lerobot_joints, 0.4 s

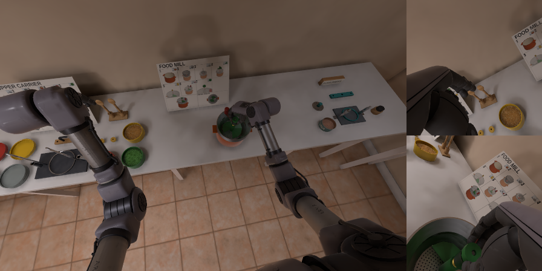R joints 15 16 91 34 -73 -28, 547 -323 194, -1 0 -100, 88 48 0, 24, tips 14 27 124, 22 66 125, 5 67 125, -11 40 61, -27 38 55. L joints 42 -6 102 -7 -107 -1, 601 236 462, 0 0 -100, -100 0 0, 96, tips 15 12 123, 26 -105 124, 5 -106 125, -16 -106 122, -40 -102 103. Torso joints 780. Base. Camera 215 -21 930, 38 -14 -92, -35 -94 0
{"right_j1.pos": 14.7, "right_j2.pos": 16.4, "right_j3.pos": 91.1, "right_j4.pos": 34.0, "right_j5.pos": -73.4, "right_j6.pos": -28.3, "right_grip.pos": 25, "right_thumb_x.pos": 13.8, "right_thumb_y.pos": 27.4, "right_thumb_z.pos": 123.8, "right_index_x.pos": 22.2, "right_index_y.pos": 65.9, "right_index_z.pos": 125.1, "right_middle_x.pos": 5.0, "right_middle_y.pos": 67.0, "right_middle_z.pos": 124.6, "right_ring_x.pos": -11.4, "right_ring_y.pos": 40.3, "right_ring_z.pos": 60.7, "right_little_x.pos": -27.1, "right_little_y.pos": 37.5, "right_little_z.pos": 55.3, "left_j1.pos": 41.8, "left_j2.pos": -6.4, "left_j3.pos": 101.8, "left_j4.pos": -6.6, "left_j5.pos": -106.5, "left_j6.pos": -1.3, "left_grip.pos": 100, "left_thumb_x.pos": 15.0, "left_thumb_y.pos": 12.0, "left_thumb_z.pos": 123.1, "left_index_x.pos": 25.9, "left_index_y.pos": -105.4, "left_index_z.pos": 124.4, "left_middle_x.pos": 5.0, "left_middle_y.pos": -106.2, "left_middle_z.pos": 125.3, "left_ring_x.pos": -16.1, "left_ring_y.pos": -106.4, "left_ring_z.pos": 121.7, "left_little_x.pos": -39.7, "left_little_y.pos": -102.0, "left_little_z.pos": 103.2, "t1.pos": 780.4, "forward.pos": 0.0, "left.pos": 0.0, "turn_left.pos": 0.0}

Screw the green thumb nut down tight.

{"right_j1.pos": 12.6, "right_j2.pos": 2.3, "right_j3.pos": 90.5, "right_j4.pos": -11.7, "right_j5.pos": -69.1, "right_j6.pos": 23.4, "right_grip.pos": 10, "right_thumb_x.pos": 16.8, "right_thumb_y.pos": 44.2, "right_thumb_z.pos": 119.4, "right_index_x.pos": 21.1, "right_index_y.pos": 56.7, "right_index_z.pos": 122.1, "right_middle_x.pos": 5.0, "right_middle_y.pos": 58.3, "right_middle_z.pos": 122.1, "right_ring_x.pos": -11.5, "right_ring_y.pos": 41.5, "right_ring_z.pos": 56.7, "right_little_x.pos": -27.1, "right_little_y.pos": 38.5, "right_little_z.pos": 52.7, "left_j1.pos": 41.8, "left_j2.pos": -6.4, "left_j3.pos": 101.8, "left_j4.pos": -6.7, "left_j5.pos": -106.5, "left_j6.pos": -1.4, "left_grip.pos": 100, "left_thumb_x.pos": 15.0, "left_thumb_y.pos": 11.9, "left_thumb_z.pos": 123.1, "left_index_x.pos": 25.9, "left_index_y.pos": -105.4, "left_index_z.pos": 124.4, "left_middle_x.pos": 5.0, "left_middle_y.pos": -106.2, "left_middle_z.pos": 125.3, "left_ring_x.pos": -16.1, "left_ring_y.pos": -106.4, "left_ring_z.pos": 121.7, "left_little_x.pos": -39.7, "left_little_y.pos": -102.0, "left_little_z.pos": 103.2, "t1.pos": 780.4, "forward.pos": 0.0, "left.pos": 0.0, "turn_left.pos": 0.0}
